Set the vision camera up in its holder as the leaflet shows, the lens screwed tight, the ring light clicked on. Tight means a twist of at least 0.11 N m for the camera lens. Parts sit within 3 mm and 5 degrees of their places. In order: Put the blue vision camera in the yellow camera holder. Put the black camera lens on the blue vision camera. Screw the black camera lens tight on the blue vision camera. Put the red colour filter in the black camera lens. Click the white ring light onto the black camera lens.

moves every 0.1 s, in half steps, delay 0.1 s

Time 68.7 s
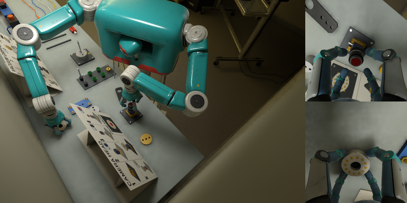C556 R401727359499600500598500521054t500467623i534500623m500534623r466500623e380637418 L492701382500600500590500544057t500536623i535500623m500465623r465500623e559656356

Rt500499500i495500500m500499500r504500500 L513472485494498502500
Rt500505498i494500498m500493498r506500498 L532468462486494505500
R500494500t500512496i485500495m500484495r516500495 L550470439479486509500
R500490500t500518494i476500491m500475491r524500491 L563476424471480512500
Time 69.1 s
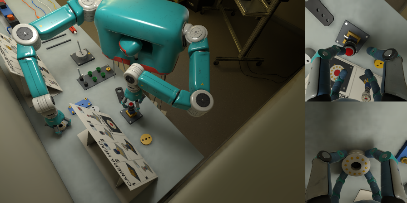C556 R401727359500600500598500521050t500469623i531500623m500532623r468500623e379637418 L498695373496599491587508548059t500537623i536500622m500464623r464500623e567652354

R502470502t500517494i476500490m500475490r524500490 L571480417467478516500
R502448502r524500491 L572480413465480518500
R500436502 L572484413467480518500
R500436502 L570484413467480520500
